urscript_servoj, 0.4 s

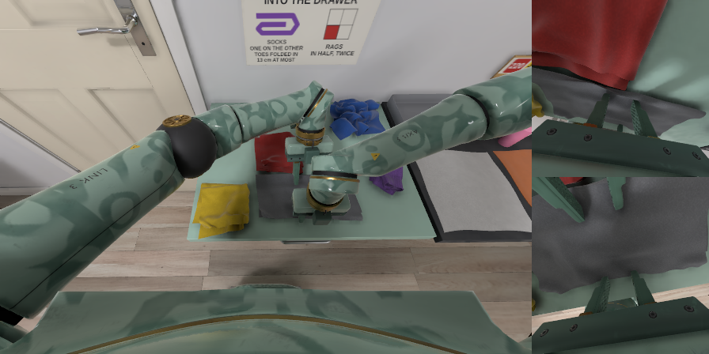R joints 102 28 -123 128 -132 76 -97, 333 -115 774, -2 -1 -100, 1 -100 1, 38. L joints 79 -17 -87 40 -126 113 24, 443 -110 777, -42 -2 -91, 7 -100 -1, 38. Torso joints 254. Base. Head 0 60. Camera 168 0 1271, 50 0 -87, 0 -100 0
servoj([1.7743, 0.4872, -2.1553, 2.2384, -2.3045, 1.3233, -1.6960]) # right
rq_move(167) # right
servoj([1.3862, -0.3009, -1.5191, 0.6981, -2.2001, 1.9693, 0.4236]) # left
rq_move(166) # left
set_torso([0.254])
set_base([0.000, 0.000, 0.0000])
set_head([-0.0013, 1.0518])

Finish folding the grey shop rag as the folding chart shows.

servoj([1.7783, 0.4886, -2.1520, 2.1919, -2.2714, 1.3087, -1.7439]) # right
servoj([1.3890, -0.3232, -1.5277, 0.6511, -2.1957, 1.9804, 0.3972]) # left
set_head([-0.0013, 1.0532])
